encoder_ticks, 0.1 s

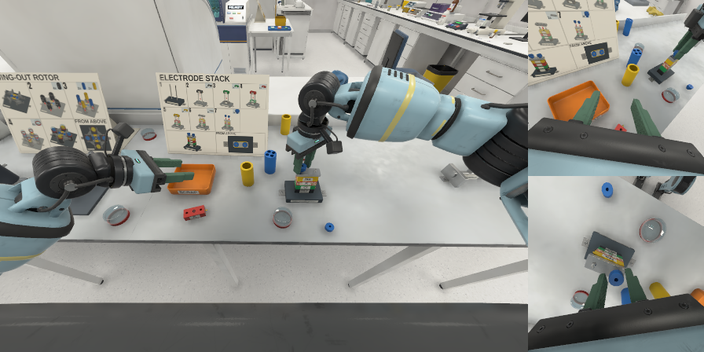R joints 116 26 -92 88 -87 90 -154, 534 -112 133, 0 0 -100, -60 80 0, 32. L joints 47 56 -19 127 -111 60 0, 496 218 159, 57 -58 -57, -71 -70 0, 56. Torso joints 441. Base. Head 0 49. Camera 173 0 501, 66 0 -75, 0 -100 0
3363,2344,1006,3054,1053,3069,291,32,2579,2683,1829,3496,783,2727,2052,56,441,0,0,2048,2048,2602

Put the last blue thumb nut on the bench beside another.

3361,2344,1007,3056,1051,3070,573,32,2579,2683,1829,3495,783,2728,2052,56,441,0,0,2048,2048,2602
